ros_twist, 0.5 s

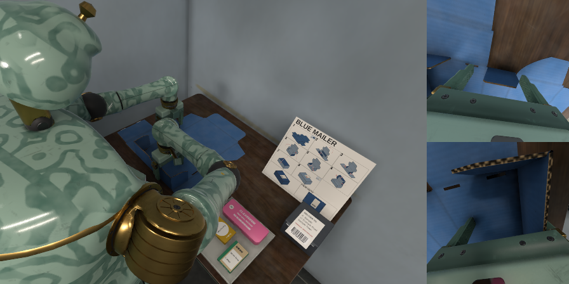R 450 50 733, 2 -1 -100, -96 27 -2, 104. L 620 171 766, 0 0 -100, 96 -27 0, 100. Base. Camera -45 -363 1532, 64 31 -71, 50 -86 8

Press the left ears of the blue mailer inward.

right_twist: {linear: {x: 0.000, y: 0.000, z: 0.000}, angular: {x: 0.00, y: 0.00, z: 0.00}}
right_gripper: {position: 0.104}
left_twist: {linear: {x: -0.069, y: 0.019, z: 0.058}, angular: {x: 0.01, y: 0.00, z: 0.00}}
left_gripper: {position: 0.100}
cmd_vel: {linear: {x: 0.000, y: 0.000}, angular: {z: -0.002}}
